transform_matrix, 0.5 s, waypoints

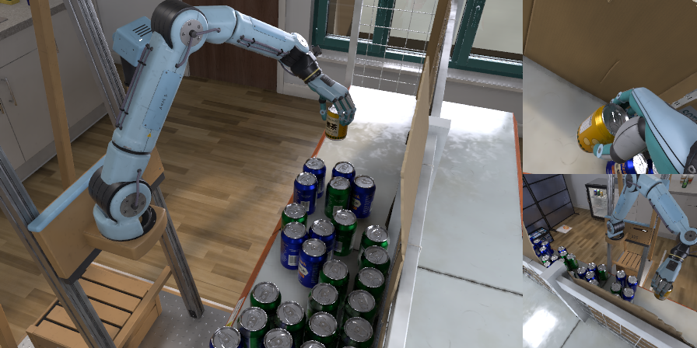R 658 427 181, 18 -4 -98, 97 -15 19, 59, tips 15 10 125, 21 85 125, 4 83 125, -12 78 121, -28 80 109. Camera 870 -748 901, -28 73 -62, 93 36 0
matrix: 0.157 0.970 0.184 0.658 0.988 -0.153 -0.036 0.427 -0.007 0.188 -0.982 0.181; gripper: 0.059; thumb: 0.015 0.010 0.125; index: 0.021 0.085 0.125; middle: 0.004 0.083 0.125; ring: -0.012 0.078 0.121; little: -0.028 0.080 0.109

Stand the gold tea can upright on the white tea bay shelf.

matrix: 0.140 0.972 0.189 0.657 0.990 -0.138 -0.023 0.452 0.004 0.190 -0.982 0.082; gripper: 0.044; thumb: 0.017 0.040 0.120; index: 0.020 0.067 0.124; middle: 0.005 0.072 0.123; ring: -0.012 0.077 0.121
